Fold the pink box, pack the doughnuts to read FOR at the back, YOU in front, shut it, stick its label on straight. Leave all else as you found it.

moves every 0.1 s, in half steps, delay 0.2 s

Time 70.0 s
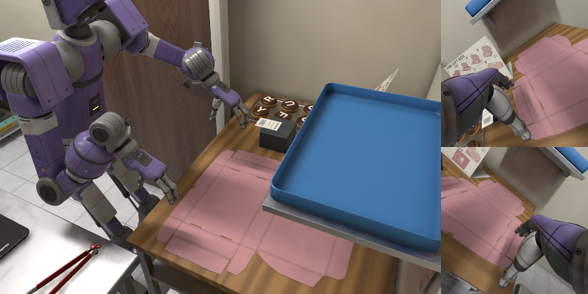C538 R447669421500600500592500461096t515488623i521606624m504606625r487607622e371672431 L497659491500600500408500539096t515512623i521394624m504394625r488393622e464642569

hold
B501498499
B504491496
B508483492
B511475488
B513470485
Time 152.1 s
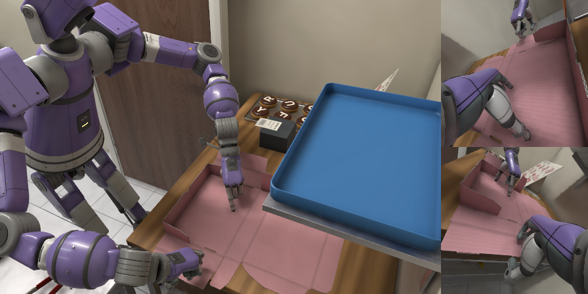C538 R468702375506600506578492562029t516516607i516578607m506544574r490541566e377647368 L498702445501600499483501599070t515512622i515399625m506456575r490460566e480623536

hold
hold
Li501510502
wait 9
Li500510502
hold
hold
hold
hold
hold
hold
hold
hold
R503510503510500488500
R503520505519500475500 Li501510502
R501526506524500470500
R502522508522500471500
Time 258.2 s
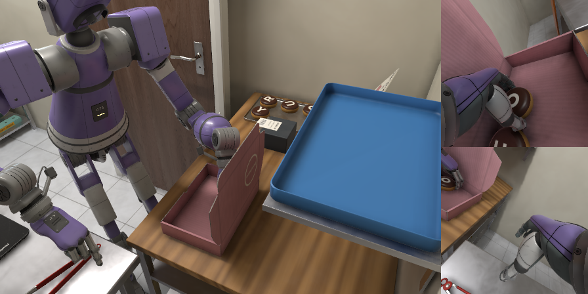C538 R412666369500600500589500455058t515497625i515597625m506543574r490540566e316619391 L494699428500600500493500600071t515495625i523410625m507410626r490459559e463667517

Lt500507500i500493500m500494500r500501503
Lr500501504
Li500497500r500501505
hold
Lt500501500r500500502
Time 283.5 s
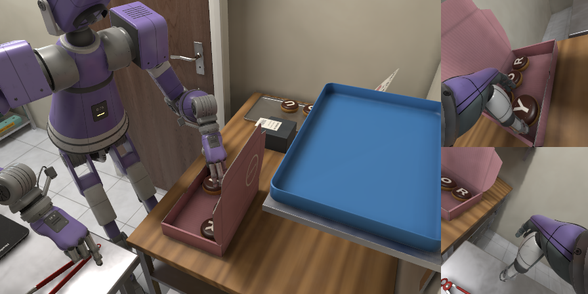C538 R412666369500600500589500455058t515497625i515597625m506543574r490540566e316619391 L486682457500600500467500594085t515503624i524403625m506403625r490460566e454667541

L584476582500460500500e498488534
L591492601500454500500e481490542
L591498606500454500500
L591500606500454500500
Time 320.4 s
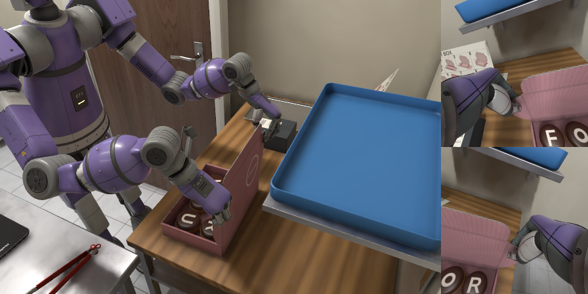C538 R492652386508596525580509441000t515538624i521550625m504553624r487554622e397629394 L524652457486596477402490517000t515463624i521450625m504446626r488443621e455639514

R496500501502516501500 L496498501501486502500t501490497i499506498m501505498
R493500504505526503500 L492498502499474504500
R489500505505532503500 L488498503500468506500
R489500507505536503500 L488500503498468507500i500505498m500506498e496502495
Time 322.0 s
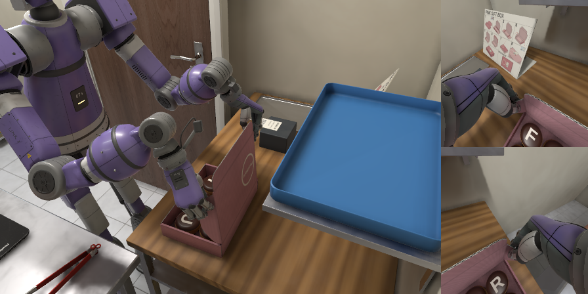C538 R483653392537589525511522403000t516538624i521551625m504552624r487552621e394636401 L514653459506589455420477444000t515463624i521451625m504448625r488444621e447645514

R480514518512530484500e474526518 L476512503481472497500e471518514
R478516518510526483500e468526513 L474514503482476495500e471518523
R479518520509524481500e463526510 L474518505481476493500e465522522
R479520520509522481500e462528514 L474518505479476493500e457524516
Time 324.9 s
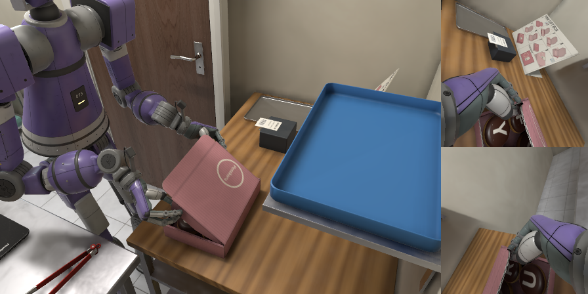C538 R463672404592539504489535407003t514536625i521552626m504555626r488554622e348656422 L492672467554539426435464433012t514469624i522445626m503440627r488439621e401656541

Lt501502500i499493500m501495499
Rt506514496r500498499 Lt501498500i499500500m501501500
hold
Lt500499500m500502500
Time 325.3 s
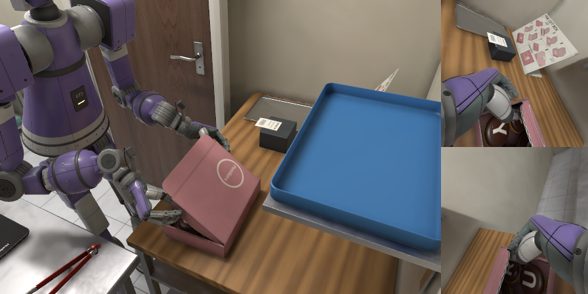C538 R463672404592539504489535407003t515536625i521552626m504555626r488554622e348656422 L492672467554539426435463434028t515474624i521432625m504431626r488432622e401656541

hold
L496500501
L479494508
L461490517
L455486525502502499500e466486536
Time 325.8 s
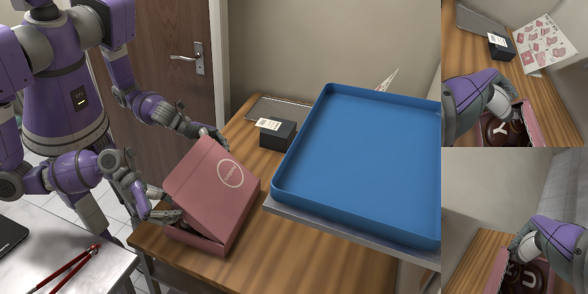C538 R463672404592539504490535407003t515536625i521552626m504555626r487554622e348656422 L490672467554539426435463434027t515474624i521432625m504432626r488432622e400656542

L462486535502506501500
Rt505513496i499492497m501494497 L489490557505518503500
L514492575509528504500
L534484570511534503500e582432625
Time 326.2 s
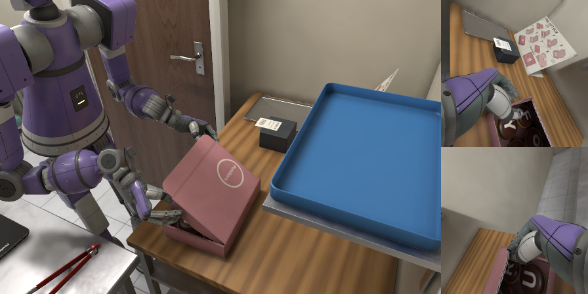C538 R463672404592539505490535407003t515536625i521552626m504555626r487554622e348656422 L483669475549541423431464437027t515474624i521432625m504432626r488432622e396651554

R502504501502496499500 L542472548512534505500e603422609
L552458517514534505500e622424574
L559448490514536505500
L563448472514536505500
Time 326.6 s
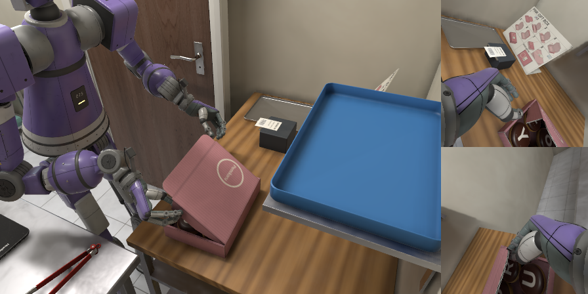C538 R463672404592539505490535407003t517536625i521552626m505555625r488553622e348656421 L492663485526550417417467454027t515474624i521432625m504432626r488432622e416636575

L562446462512536505500
L554462454512534505500
L545478444514534505500
Rt503513496r499500500 L531498431514534505500
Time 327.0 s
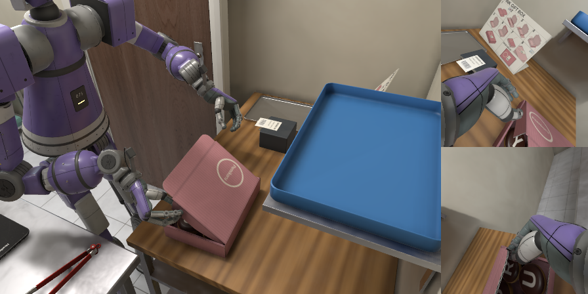C538 R463672404592539505490535407003t517536625i521552626m505555625r488553622e348656421 L503654476503558419409468473027t515474624i521432625m504432626r488432622e441624576

L521512419512536505500
L513524413512536505500
Rt502512497r501498499 L511528412512536505500
L510528410512536505500
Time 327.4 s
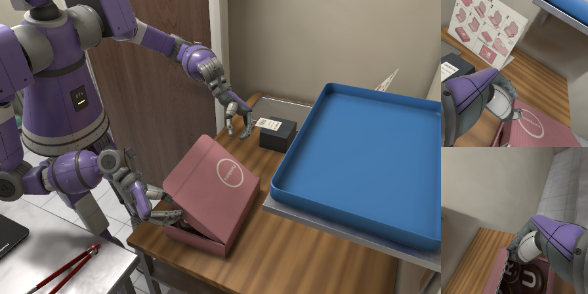C538 R463672404592539505490535407002t516536625i521552626m505555625r487553622e348656421 L506656462484564425406466492027t515474624i521432625m504432626r488432622e454626562

L510530410514534505500
L510530410513534503500
L510530408511534503500
L510530410511534503500
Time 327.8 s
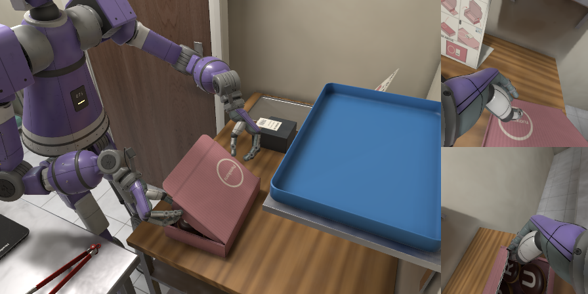C538 R463672404592539505490535407003t516535625i521552626m505555625r487553621e348656421 L507663444464569438408463512027t515474624i521432625m504432626r488432622e463628542

L512532409513534503500
Rt503513496r500499500 L512532409513534503500
L510530414513532503500
L507518448509520502500
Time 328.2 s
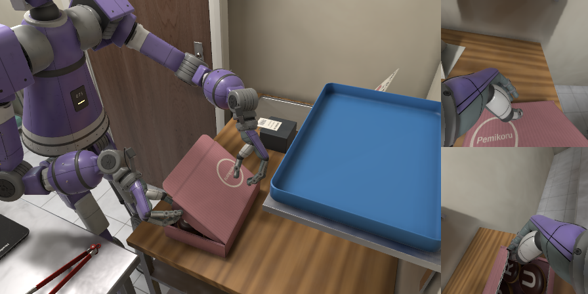C538 R463672404592539505490535407003t516536625i521552626m505555625r487553622e348656421 L509670423446573458416457534027t515474624i521432625m504432626r488432622e468625516

L503508482
hold
hold
hold
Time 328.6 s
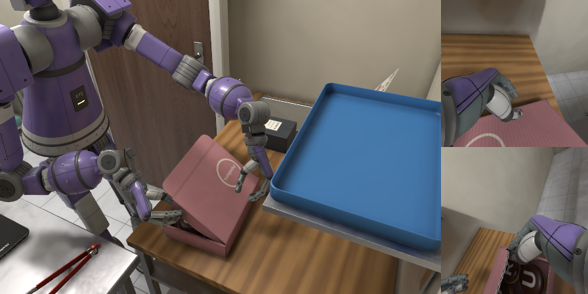C538 R463672404592539505490535407002t516536625i521552626m505555625r487553622e348656421 L509671419443574463419456538027t515474624i521432625m504432626r488432622e469620504

hold
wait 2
L500502500
hold
hold
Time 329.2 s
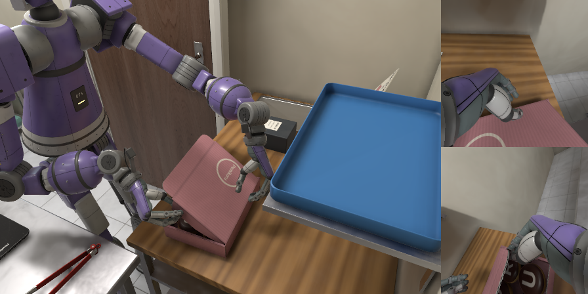C538 R463672404592539505490535407002t516536625i521552626m505555625r487553622e348656421 L509672419443574463418456538027t515474624i521432625m504432626r488432622e469621504

hold
L495508504t500505500i500495500m500495500r500494500
L490518509500498500500t500511500i500489500m500489500r500489500
L487524512t500516500i500485500m500485500r500485500
L487522512498498501500t500517500i500483500m500483500r500485500
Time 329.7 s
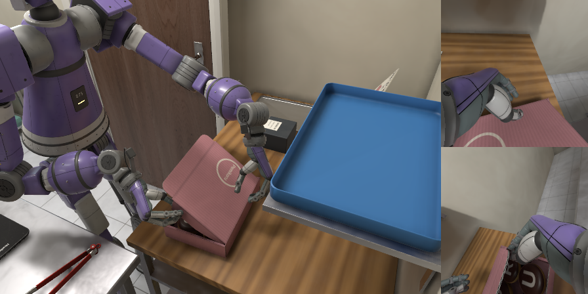C538 R463672404592539505490535407002t516536625i521552626m505555625r487553622e348656421 L508673420444574463418456537037t515479625i521427626m504427626r488426622e468622505

L486520508t500518500i500483500m500483500r500483500
L485520506t500518500i500483500m500483500r500484499
Rt502511497m500493497 L487520506t500517498i500484498m500483499r500485499
L489518505
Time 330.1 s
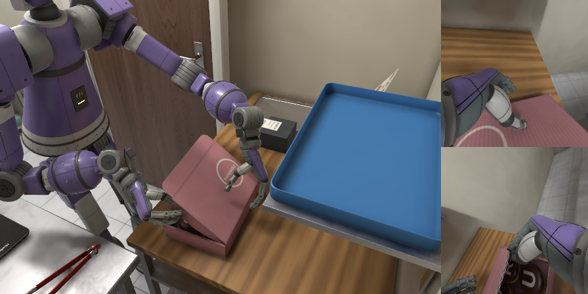C538 R463672404592539505490535407002t516536625i521552626m505555625r487553622e348656421 L505678421444573462418456537082t515502625i521404626m504405626r487405622e466626509

L493512504r500493500
hold
hold
hold
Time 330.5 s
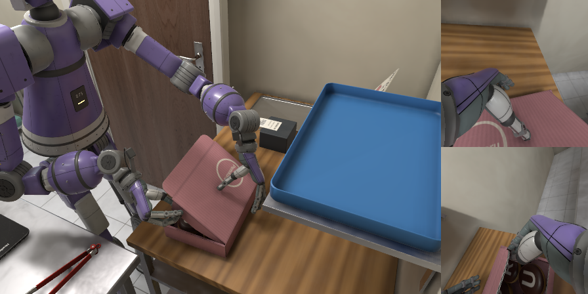C538 R463672404592539505490535407003t515536625i521552626m504555625r487553622e348656421 L503680422444573462418456537096t515512623i521394624m504394625r487393621e465627510

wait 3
Rt502510497i500493497m500494497 L500502500
Rt501504499i500497499m500498499
Rt500499500i500501500m500501500r500501500 L498504501
R497500503t500499500
R482494509t500499500i499502500m500502500r500502500 L498504501
R467488515502496499500t500498500i499502500m500502500r500503500
R456486514t500496500i500505500m500505500r500505500e457492493 L498504501
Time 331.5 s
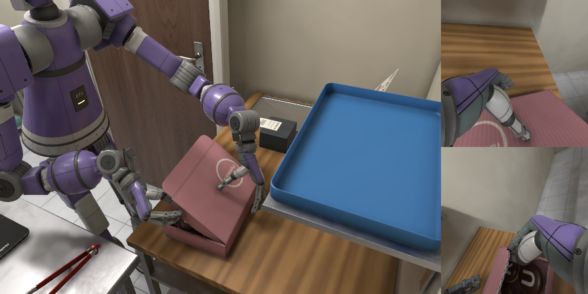C538 R461672405592539506491536407007t515533625i521554626m504557626r487555622e346656421 L503681422444573462418456537096t515513623i521394624m504394625r487393621e465627510

R452486507500498500500t500491499i500513499m500510499r500510499e453488488 L498504501
R453488480t500494500i501511500m500508500r500510500e451482474 L498508501
R455490450t500498500m500504500 L496508501
R455494434 L496508501
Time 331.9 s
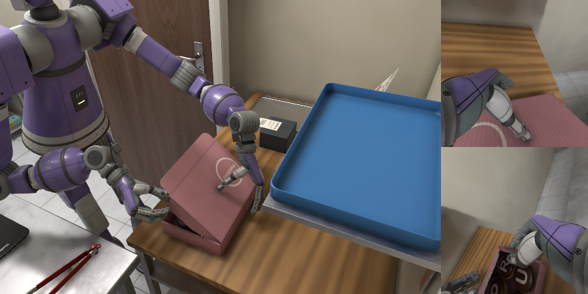C538 R452669406592539508493536407024t515526624i521564625m504566625r487564621e337653419 L503681422444573462418456537096t516513623i521394624m504394625r487393621e465628510

R458494437 Lt499498500
R472496460
hold
hold
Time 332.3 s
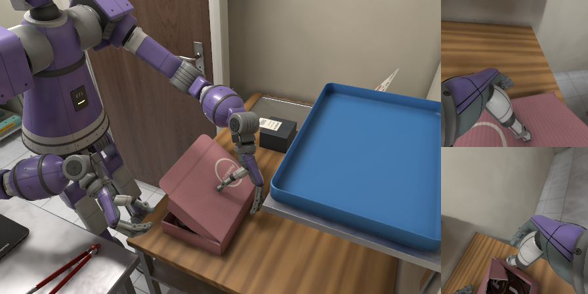C538 R444668394592539508493536407024t515527625i521566626m504566625r487567622e328648411 L503682423443573462418456537096t516513622i521394624m504394625r487393621e465628510

Lt499497500
Lt498496501
Lt498496501
Lt498495501
Lt498495501
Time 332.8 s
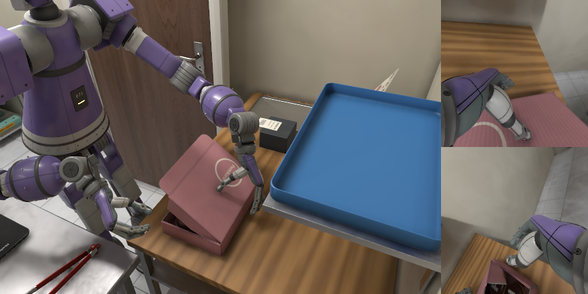C538 R444668394592539508493536407024t515527625i521566626m504566625r487567622e328648411 L503682422443573462418456537096t516509623i521394624m504394625r487393621e465628510

hold
Lt498498500
hold
hold
Lt497498501
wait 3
Lt497499499
hold
hold
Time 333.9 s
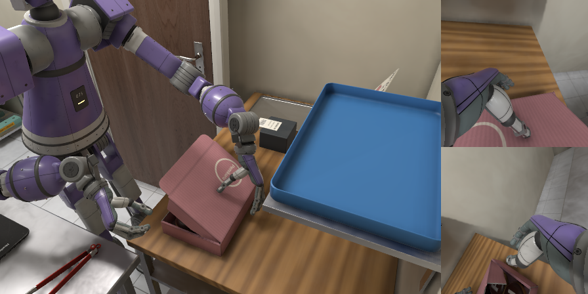C538 R444668394592539508493536407024t515527625i521566626m504566625r487567622e328648411 L503682422443573462418456537096t516509623i521394624m504394625r487393621e465628510

Lt497498500
Lt497498501
hold
hold
hold
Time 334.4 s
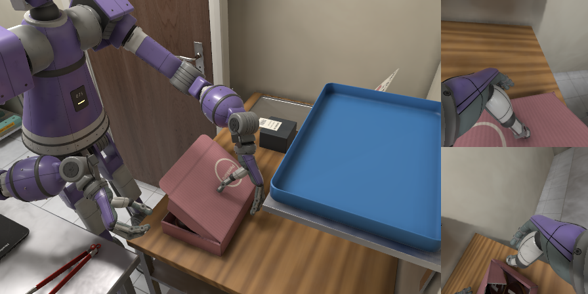C538 R444668394592539508493536407024t515527625i521566626m504566625r487567622e328648411 L503682422443573462418456537096t516508623i521394624m504394625r487393621e465628510

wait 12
Rt512505500i500509501m500504501
Rt537522493i502534498m499524505r500512502
Rt549541478i504558486m499555499r498538500
Rt537554463i504557476m500569484r496562486
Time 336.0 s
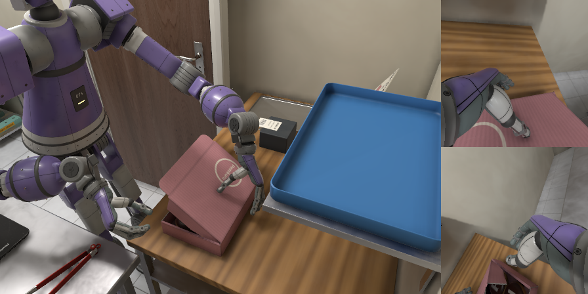C538 R444668394592539508493536407026t523530625i521573627m504570626r487567622e328648411 L503682422443573462418456537096t515508624i521394624m504394625r487393621e465628510

Rt504556456i503538477m501557473r496558477 Lt498499499
Rt490537470r498533481
Rt489517485
Rt495503498i497492507m500497503r500501499 Lt497499500
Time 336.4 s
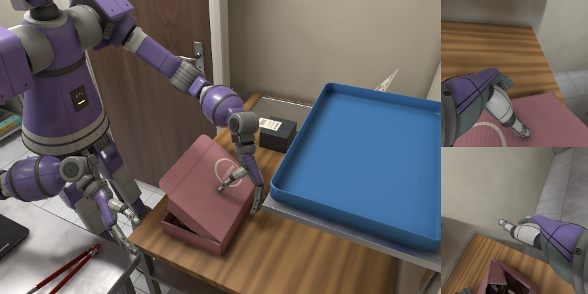C538 R444668394592539508493536407031t563598578i526639602m504649607r483638604e328648411 L503682422443573462418456537096t515508623i521394624m504394625r487393621e465628510

Rt498488509i491465523m499463520r500483511 Lt498499500
Rt492473514i491433526m500414510r504432514
Rt480461509i495426514m502407472r507407480
Rt468456496i500444500m502438453r506428454
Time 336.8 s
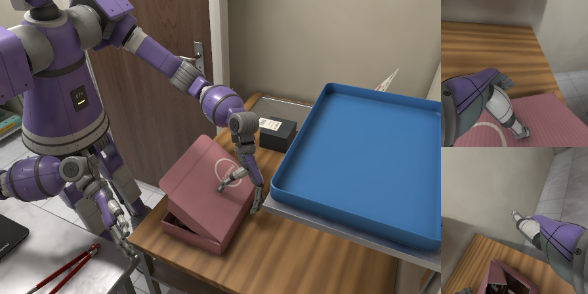C538 R444668394592539508493536407011t556595582i519617619m504625621r483627612e328648411 L503682423444573462418456537096t515508623i521394624m504394625r487393621e465628510

Rt476469494r504471457
Rt486482495i501489497r501495481
Rt495495498i501494498m500499494r500499493
Rt497497498m500500495r500500495
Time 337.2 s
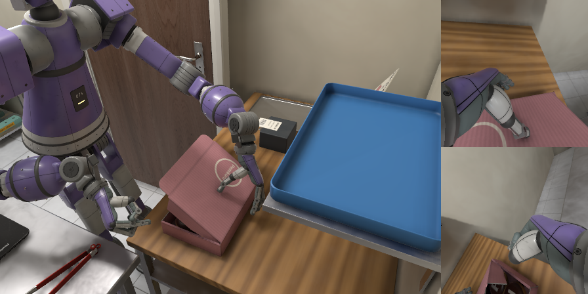C538 R444668394592539508493536407000t524547582i517549625m506544579r490540572e328648411 L503682423444573462418456537096t515508622i521394624m504394625r487393621e465628510

Ri500499500r500501496
Ri499502501
Lt499500500
R500500500500498500500
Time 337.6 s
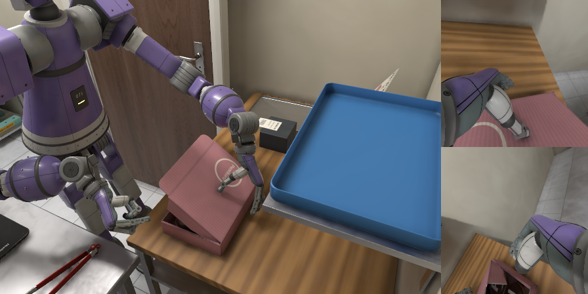C538 R444668394592539508493536407000t521544580i517547624m506544574r490540566e328648411 L503682422444573462418456537096t515508622i521394624m504394625r487393621e465628510

R493500512491494505500e493492489 L492508502500502500500
R481502528478488510500 L485518504500508500500
R474502540471482514500 L481526507500508500500
R472502543469480515500 L485524506
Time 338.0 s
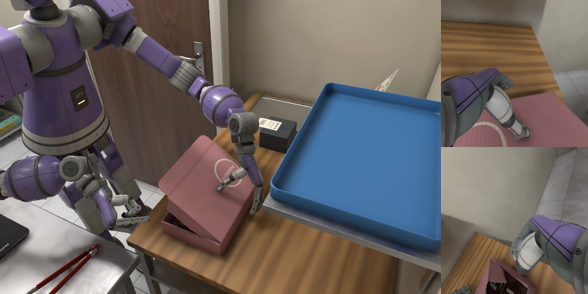C538 R442668397590543509496529404000t521544580i517548624m506544574r490540566e326646410 L501684423442573463419456539096t516507623i521394624m504394625r487393621e464628510

R474502542468480513500 L489522505498502494500
R479502543468480513500 L489518505495500489500e495514526
R487504543468480513500 L489514505494500485500
R493506543469480515500e500500500 L487514506491500482500t498500500
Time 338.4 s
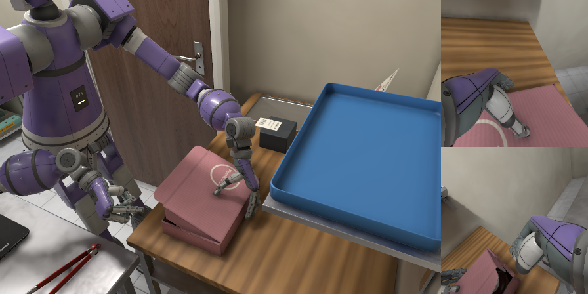C538 R436669407583555510509504401000t521544580i517548624m506544574r490540566e321644411 L499688424445575463418460541096t516507623i521394624m504394625r487393621e463631513

R500508544469482515500e509506502 L489512505490500480500
R505508542470482512500 L487512506491500482500
R514512544470480512500 L487512506491500484500
R522512542469480515500 L489508505492500488500
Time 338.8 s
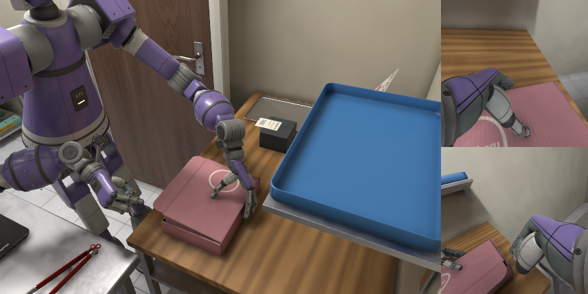C538 R436672416575565507524484404000t521544580i517548624m506544574r490540566e322646412 L497691425455579458414474543096t516508623i521394624m504394625r487393621e460635520

R526514543469480515500 L493506504496500493500
R527514544469480515500
R526516543470482512500e538518508 L500502500499500498500
R528516542468482513500
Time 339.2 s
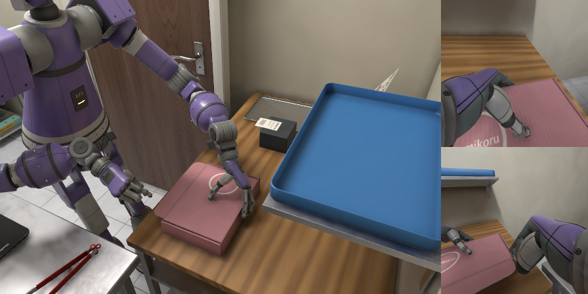C538 R440674423568573502537468413000t521544580i517548624m506544574r490540566e329649415 L496692426458580456413478544096t516508623i521394624m504394625r487393621e459636523

R528516542469480515500
R529514544469480515500 Lt497500500
R527514544471480514500
R527514544471480514500
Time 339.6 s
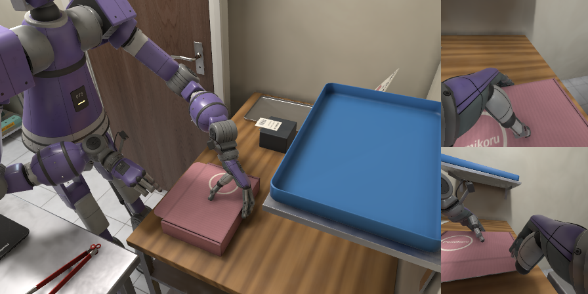C538 R447678433560580492554453430000t521544580i517548624m506544574r490540566e337653417 L496692426459580456413479544096t516508623i521394624m504394625r487393621e459637523

R527516544469480515500 Lt496499500
R527516544468480513500e542508511
R527516544468480513500e544506511
R528516542471482514500
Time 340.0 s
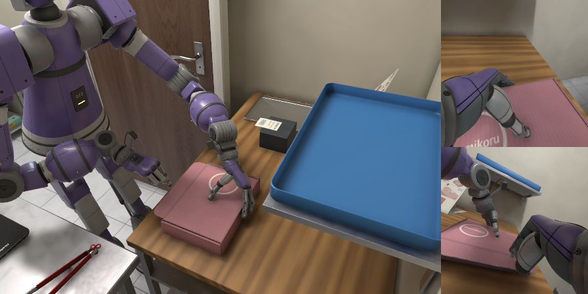C538 R452682442553583481568445451000t521544580i517548624m506544574r490540566e345656421 L496692426459580456413479544096t516508623i521394624m504394625r487393621e459637523

R519512532480486510500
R508504514491494505500
hold
hold
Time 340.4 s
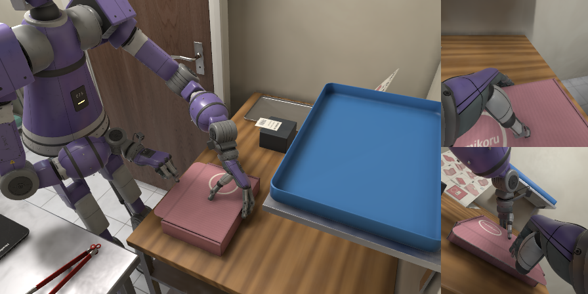C538 R455684447550583475574444463000t521544580i517548624m506544574r490540566e351657423 L496692426459580456413479544096t516508623i521394624m504394625r487393621e458636523

hold
hold
hold
hold
hold
Lt496499500
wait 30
Lt495499500
hold
hold
hold
hold
hold
hold
hold
hold
hold
hold
Lt496499499
hold
Lt496499500
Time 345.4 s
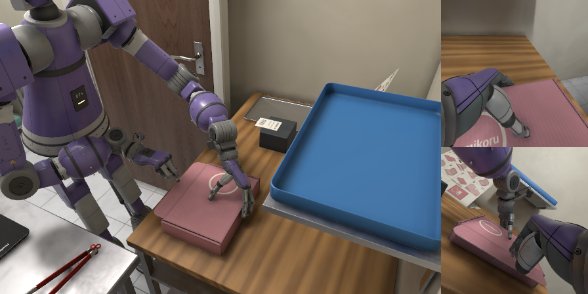C538 R455683447550583475574444463000t521544580i517548624m506544574r490540566e351657423 L496692426459580456413478544096t515508623i521394624m504394625r487393621e458636523

Re510498485 L500502500
Re521494471
R499504498e524492468
R502522499e509498489
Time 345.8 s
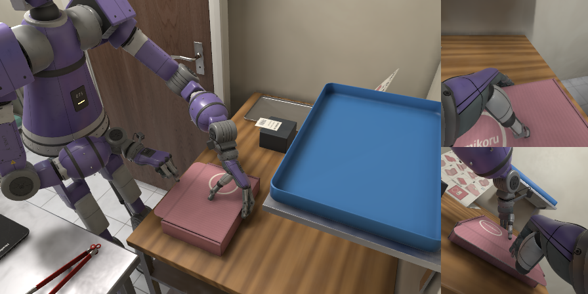C538 R455683447550583475574444463000t521544580i517548624m506544574r490540566e353656420 L496692426459580456413478544096t515508623i521394624m504394625r487393621e459636523

R502544499502500499500 L499504502
R502558501
R502558501 L498502501
R502554499500500500500
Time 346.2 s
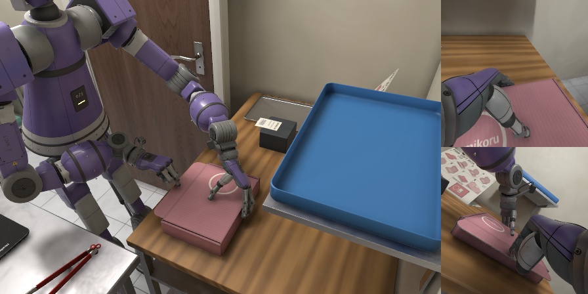C538 R456691447551583475574444463000t521544580i517548625m506544574r490540566e355656420 L496691426459580456413479544096t516508623i521394624m504394625r487393621e459637523

R504552499498500499500
R507538496497500497500 L500504500501502502500t496500499
R509532493497500497500 L502502499501502504500
R514514492496500495500 L503498497503500503500
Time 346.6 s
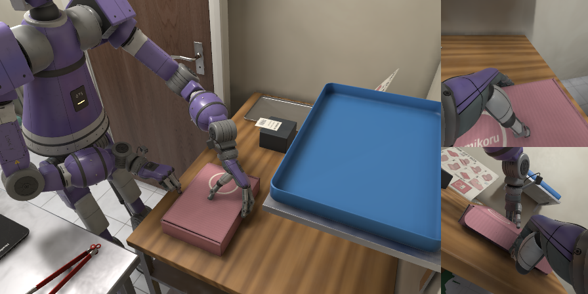C538 R456700447552581474573442464000t521544580i518544623m506544574r490540566e355657422 L495691426457579457413477544096t516508623i521394624m504394625r487393621e459636523

R512504492496500493500i499505502 L503496497504500505500t497500500
R511496495498500492500 L501494498505500509500t500501501
R511492493498500494500i499506502 L503492497506500513500t502504501m500502501
R512482492498500494500 L505490496506500515500t503504500r500504501
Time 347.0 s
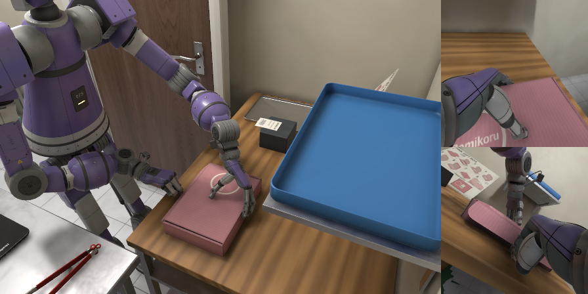C538 R458701446556578473570438465000t521544580i518544623m506544574r490540566e357657422 L496691426453579459414472543096t513509623i521394624m504391624r487390621e460635521

R512474492497502497500 L505488496509500516500m500504501
R512466492i499506502 L505488496509500516500t501501500r500506502
R511460493499500498500 L503490495506500515500m501505501
R512456492i499507502e506496484 L501494498505500511500m501505501r500507502
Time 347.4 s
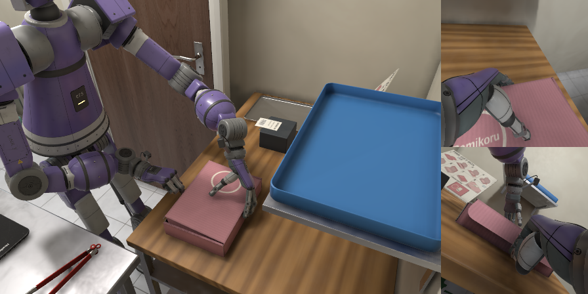C538 R460696445557577472569436465000t521544580i518545624m506544574r490540566e357657422 L497689425445575463418460542096t515513623i521394624m504391625r487390620e462632516

R514460492500500500500i499508502e510496485 L501494498m501505501r501508502
R520470488501500504500 Lm500505501
R525482487502500506500i499508502 Lr501507502
R529490486504502507500 Lr500507502
